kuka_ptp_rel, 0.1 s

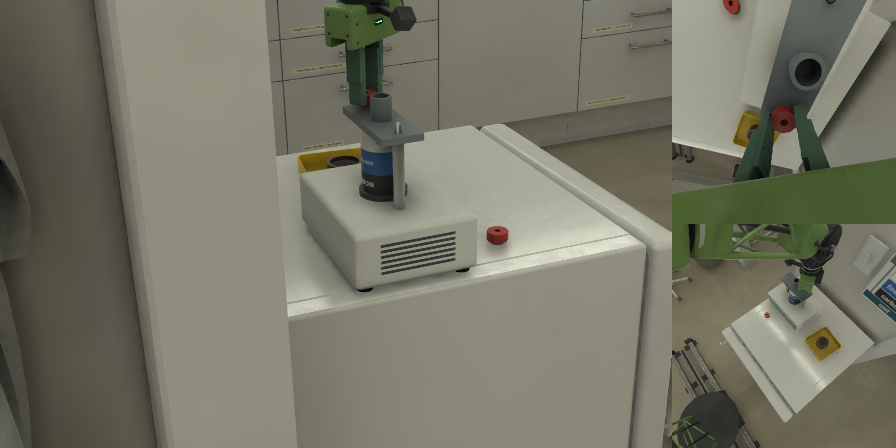R joints 9 45 79 0 56 60, 976 -151 193, 0 0 -100, 94 35 0, 27. Torso joints 664. Base. Camera 1713 962 627, -47 -78 -42, -84 54 -4

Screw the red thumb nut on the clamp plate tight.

PTP_REL {A1 0.01, A2 -0.03, A3 0.08, A4 -0.03, A5 -0.07, A6 8.81}
GRIP(16.8)
